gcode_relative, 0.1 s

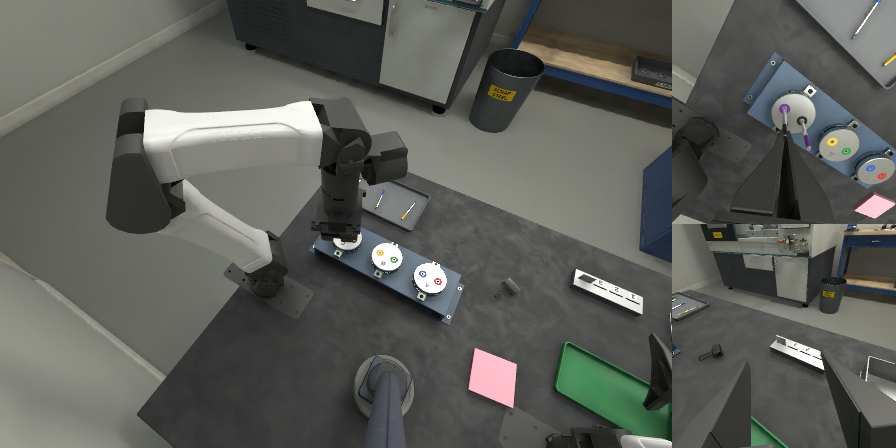R 283 -368 128, 80 53 -27, 58 -81 14, 75. L 217 210 127, 0 0 -100, 42 -91 0, 4. Camera -99 36 633, 48 28 -83, 51 -86 0

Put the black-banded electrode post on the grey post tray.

T2 G91 G1 X0.5 Y-0.8 Z0.0 A0.2 B0.0 C10.0 S0.0
